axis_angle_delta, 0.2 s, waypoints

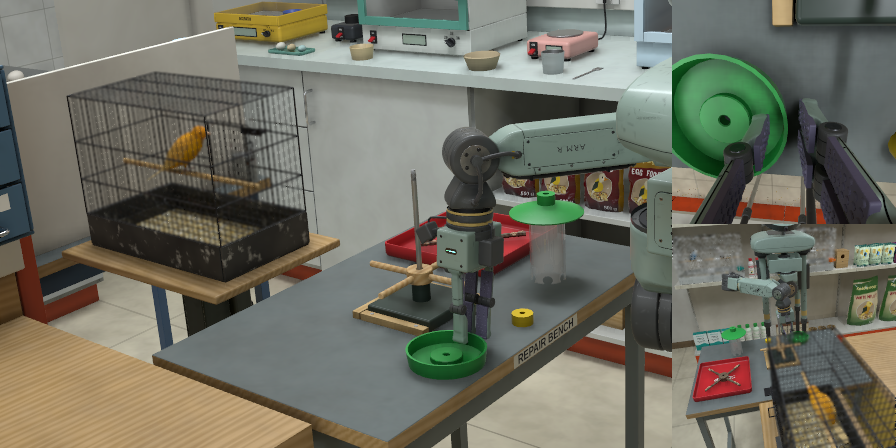R 592 -52 32, 0 10 -100, 5 -99 -10, 24. Base. Camera -331 1054 701, 69 -65 -33, -71 -70 -9

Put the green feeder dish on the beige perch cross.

position: 0.0 0.0 -0.7; rotation: -0.07 -0.95 0.32 0.1
base: 0.0 0.0 0.0
